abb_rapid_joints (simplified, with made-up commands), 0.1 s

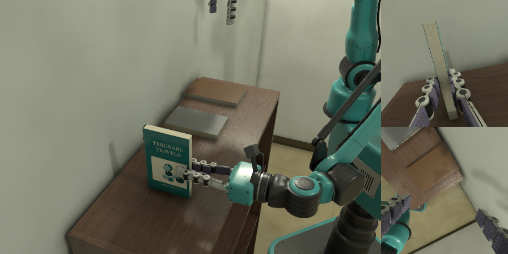R joints 28 10 77 0 90 -28, 460 -403 247, 0 0 -100, 0 -100 0, 116. L joints 8 42 136 86 53 -88, 772 74 90, 71 -70 -5, -70 -71 0, 17. Torso joints 184. Camera 993 644 639, -31 -76 -58, -93 38 0
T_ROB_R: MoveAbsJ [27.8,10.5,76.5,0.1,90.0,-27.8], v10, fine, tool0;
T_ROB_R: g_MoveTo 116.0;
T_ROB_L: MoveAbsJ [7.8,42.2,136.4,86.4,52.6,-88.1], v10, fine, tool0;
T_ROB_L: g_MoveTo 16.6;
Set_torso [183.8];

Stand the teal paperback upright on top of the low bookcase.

T_ROB_L: MoveAbsJ [7.8,43.0,137.2,86.6,52.6,-88.2], v40, fine, tool0;
T_ROB_L: g_MoveTo 0.1;
